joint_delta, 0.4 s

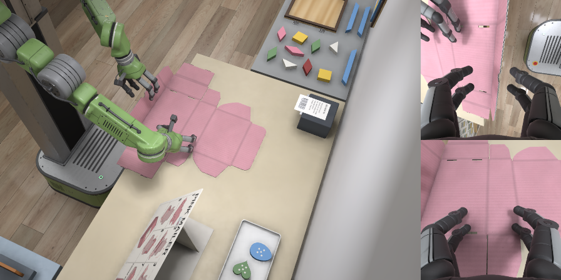R joints 6 24 32 12 70 -93 8, 573 -80 29, 0 67 -75, 100 0 0, 82, tips 18 -49 146, 18 49 147, -18 48 146, -18 -48 147. L joints -38 -45 79 61 19 -98 69, 399 3 96, 29 0 -96, -96 -1 -29, 65, tips 18 41 147, 18 -40 147, -18 -40 147, -18 40 147. Torso joints 798. Base. Camera 938 -721 1179, -19 50 -85, 92 39 2

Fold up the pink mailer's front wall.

R497472511512498517503501t500500500i500500500m500498500r500487499 L529546466468495534446501t500500500i500500500m500500500r500500500 T496 B500500500
